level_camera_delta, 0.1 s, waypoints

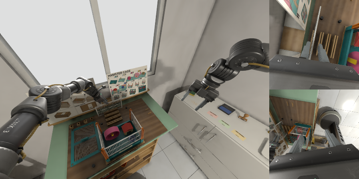R 302 372 342, -31 95 -2, 71 22 -67, 70. L -253 607 576, 40 89 21, 46 0 -89, 26. Base. Camera 1620, 0 63 78, 100 0 0

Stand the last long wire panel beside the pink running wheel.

R501500501500500500500 L507514499500500500500 B500500501
